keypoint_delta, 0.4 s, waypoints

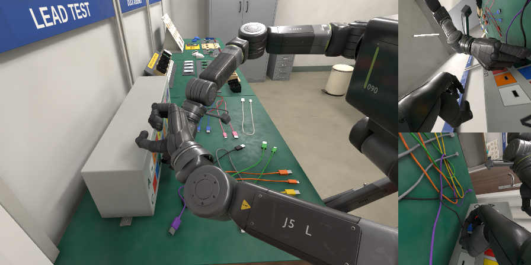R -90 403 434, -56 83 -1, 3 1 -100, 0, tips 18 41 108, 19 52 109, 6 46 61, -10 44 54, -22 43 49. L -120 231 366, -92 6 39, -35 32 -88, 9, tips 18 -30 107, 18 -64 108, 6 -44 74, -10 -41 66, -21 -39 59. Base. Camera 431, -1 56 83, 100 2 0

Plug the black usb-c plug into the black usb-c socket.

R493500526500500461501489453t504526478i506475478m500500502r500500501l500500501 L500500500501498505498501497t500499500i500501499m500500500r500500500l500500500 B500500500
